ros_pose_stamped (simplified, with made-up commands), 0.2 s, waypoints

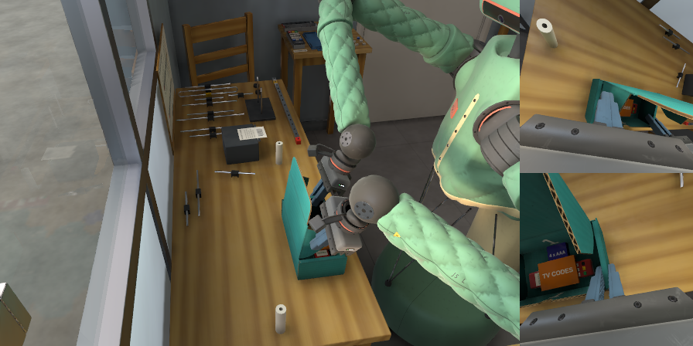R 556 322 838, 45 14 -88, 30 -95 0, 9. L 540 545 913, 45 -17 -88, 29 -90 32, 0. Camera 549 1139 1601, 15 -76 -64, -98 -17 -2
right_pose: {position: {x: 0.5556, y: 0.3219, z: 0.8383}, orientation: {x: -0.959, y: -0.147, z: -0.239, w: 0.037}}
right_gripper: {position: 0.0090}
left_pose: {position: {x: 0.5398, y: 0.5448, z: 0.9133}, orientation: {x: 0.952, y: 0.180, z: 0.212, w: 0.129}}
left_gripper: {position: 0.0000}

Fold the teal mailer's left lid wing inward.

right_pose: {position: {x: 0.5556, y: 0.3226, z: 0.8390}, orientation: {x: -0.960, y: -0.144, z: -0.239, w: 0.036}}
right_gripper: {position: 0.0000}
left_pose: {position: {x: 0.5493, y: 0.5243, z: 0.9145}, orientation: {x: 0.945, y: 0.179, z: 0.260, w: 0.089}}
left_gripper: {position: 0.0002}
